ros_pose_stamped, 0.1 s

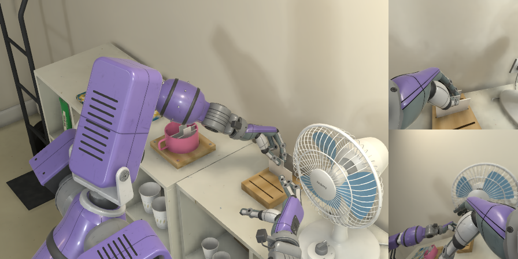R 426 -132 1180, -5 98 -20, 95 10 28, 96, tips 15 -12 123, 21 106 124, 4 106 125, -13 107 122. L 655 135 1008, 18 -59 -79, -98 -15 -10, 0, tips 15 -41 124, 24 -54 126, 6 -54 125, -10 -40 61. Camera -196 -1050 2168, 36 73 -58, 88 -48 -5
right_pose: {position: {x: 0.4258, y: -0.1321, z: 1.1799}, orientation: {x: -0.447, y: -0.632, z: -0.499, w: 0.389}}
right_gripper: {position: 0.0960}
right_thumb: {thumb_x: 0.0149, thumb_y: -0.0120, thumb_z: 0.1231}
right_index: {index_x: 0.0211, index_y: 0.1056, index_z: 0.1242}
right_middle: {middle_x: 0.0039, middle_y: 0.1063, middle_z: 0.1253}
right_ring: {ring_x: -0.0126, ring_y: 0.1067, ring_z: 0.1216}
left_pose: {position: {x: 0.6549, y: 0.1347, z: 1.0085}, orientation: {x: 0.707, y: -0.627, z: 0.279, w: 0.173}}
left_gripper: {position: 0.0000}
left_thumb: {thumb_x: 0.0146, thumb_y: -0.0409, thumb_z: 0.1243}
left_index: {index_x: 0.0243, index_y: -0.0538, index_z: 0.1255}
left_middle: {middle_x: 0.0057, middle_y: -0.0540, middle_z: 0.1247}
left_ring: {ring_x: -0.0100, ring_y: -0.0401, ring_z: 0.0615}

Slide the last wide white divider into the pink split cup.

right_pose: {position: {x: 0.4256, y: -0.1323, z: 1.1799}, orientation: {x: -0.447, y: -0.632, z: -0.499, w: 0.389}}
left_pose: {position: {x: 0.6550, y: 0.1347, z: 1.0305}, orientation: {x: 0.710, y: -0.624, z: 0.279, w: 0.172}}
left_thumb: {thumb_x: 0.0158, thumb_y: -0.0530, thumb_z: 0.1195}
left_index: {index_x: 0.0227, index_y: -0.0471, index_z: 0.1229}
left_middle: {middle_x: 0.0058, middle_y: -0.0505, middle_z: 0.1227}
left_ring: {ring_x: -0.0100, ring_y: -0.0411, ring_z: 0.0584}
